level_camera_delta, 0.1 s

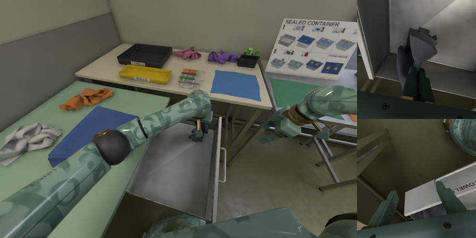R 357 417 271, -23 97 12, -50 -1 -86, 70. L 98 466 364, 15 93 33, -96 5 29, 3. Base. Head -10 50. Camera 1276, 0 77 64, 100 0 0

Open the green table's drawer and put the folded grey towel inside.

R500500500 L477518506500500500501 B500500500
